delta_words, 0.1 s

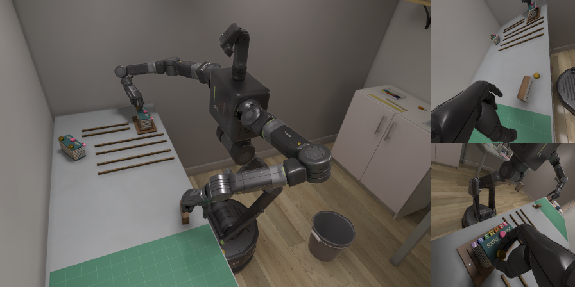R -420 888 1500, 0 100 0, 74 0 -67, 19, tips 15 28 124, 24 61 126, 6 63 125, -10 40 60, -21 40 54. L -28 844 684, 0 100 0, 89 0 -46, 52, tips 15 -1 124, 15 -93 125, 6 -44 74, -9 -40 66, -21 -39 60. Base. Camera 1811, 4 61 80, 100 -6 0

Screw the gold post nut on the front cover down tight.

R left 1 down 2 near 1 cw 9 close 15t501509498i499496499m501496498r500501497l500501498 L right 0 open 1t500500500i500500500m500500500r500500500l500500500 B500500500
